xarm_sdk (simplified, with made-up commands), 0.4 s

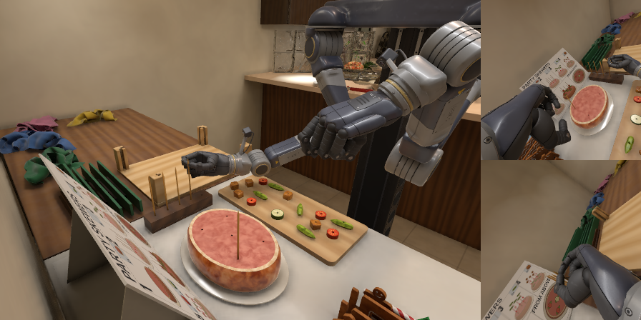R 609 -268 148, 96 24 13, 24 -97 0, 0, tips 18 38 106, 19 52 108, 7 44 64, -10 41 57, -22 41 52. L 559 109 283, 4 -24 -97, -81 56 -18, 14, tips 17 -27 106, 17 -68 108, 6 -44 75, -10 -40 66, -21 -39 60. Base. Camera 965 328 489, -62 -66 -43, -73 68 1
right.set_servo_cartesian([608.8, -267.9, 148.4, -0.1, -82.5, -165.8])
right.set_gripper_position(0)
right.move_thumb(18.0, 38.0, 106.1)
right.move_index(19.2, 51.7, 108.2)
right.move_middle(6.7, 44.0, 64.0)
right.move_ring(-9.7, 40.9, 57.2)
right.move_little(-21.7, 40.7, 51.9)
left.set_servo_cartesian([558.8, 108.6, 282.8, -169.8, -9.9, -126.5])
left.set_gripper_position(125)
left.move_thumb(17.1, -26.6, 106.0)
left.move_index(17.3, -67.7, 107.7)
left.move_middle(6.2, -43.6, 74.5)
left.move_ring(-9.7, -40.2, 65.6)
left.move_little(-21.4, -39.1, 59.8)
base.move(0.0, 0.0, 0.0)

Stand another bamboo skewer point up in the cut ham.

right.set_servo_cartesian([608.8, -267.0, 169.6, -0.4, -77.6, -165.3])
right.move_thumb(18.2, 42.8, 103.8)
right.move_index(20.2, 47.2, 105.3)
right.move_middle(6.7, 44.9, 62.4)
right.move_ring(-10.7, 42.6, 55.6)
right.move_little(-21.5, 41.1, 51.4)
left.set_servo_cartesian([558.9, 108.5, 282.8, -169.7, -9.9, -126.5])
left.set_gripper_position(124)
left.move_thumb(17.1, -26.5, 106.0)
left.move_index(16.6, -67.4, 107.8)
left.move_middle(6.2, -43.7, 74.7)
left.move_ring(-9.7, -40.2, 65.4)
left.move_little(-21.2, -39.1, 60.0)
base.move(-0.2, -0.1, 0.0)
